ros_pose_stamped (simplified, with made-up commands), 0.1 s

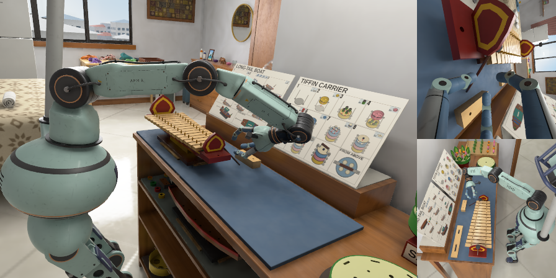R 495 -159 115, -30 82 -49, 59 56 57, 42, tips 0 -29 146, 25 14 147, -25 15 147. Base. Camera -130 -968 501, 49 80 -34, 87 -50 7
pose: {position: {x: 0.4946, y: -0.1591, z: 0.1146}, orientation: {x: -0.214, y: -0.837, z: -0.416, w: 0.284}}
gripper: {position: 0.0417}
thumb: {thumb_x: 0.0000, thumb_y: -0.0287, thumb_z: 0.1463}
index: {index_x: 0.0250, index_y: 0.0143, index_z: 0.1468}
middle: {middle_x: -0.0251, middle_y: 0.0146, middle_z: 0.1466}
base: {forward: 0.0000, left: 0.0000, turn_left: 0.000}

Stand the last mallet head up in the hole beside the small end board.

pose: {position: {x: 0.4942, y: -0.1563, z: 0.0950}, orientation: {x: -0.213, y: -0.839, z: -0.414, w: 0.283}}
gripper: {position: 0.0418}
thumb: {thumb_x: 0.0000, thumb_y: -0.0288, thumb_z: 0.1463}
index: {index_x: 0.0252, index_y: 0.0146, index_z: 0.1458}
middle: {middle_x: -0.0253, middle_y: 0.0150, middle_z: 0.1457}
base: {forward: 0.0001, left: -0.0001, turn_left: 0.000}
